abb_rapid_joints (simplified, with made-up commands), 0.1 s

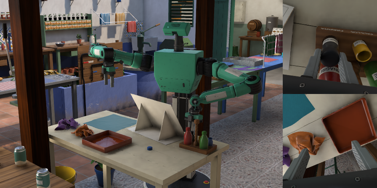R joints 118 57 -106 106 -73 93 -99, 544 -315 377, -1 0 -100, 56 83 0, 79. L joints 77 58 -105 127 62 -70 57, 436 235 84, 11 -4 -99, 32 95 0, 32. Torso joints 696. Base. Camera 2605 886 887, -88 -41 -24, -42 91 -1
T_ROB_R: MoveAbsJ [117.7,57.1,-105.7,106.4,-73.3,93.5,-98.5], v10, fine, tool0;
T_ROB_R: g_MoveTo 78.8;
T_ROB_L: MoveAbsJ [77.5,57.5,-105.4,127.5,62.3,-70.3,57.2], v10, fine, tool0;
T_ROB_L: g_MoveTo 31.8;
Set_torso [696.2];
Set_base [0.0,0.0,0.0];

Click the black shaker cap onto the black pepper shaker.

T_ROB_L: MoveAbsJ [77.5,57.4,-105.4,127.3,62.3,-70.2,57.2], v20, fine, tool0;
T_ROB_L: g_MoveTo 22.1;
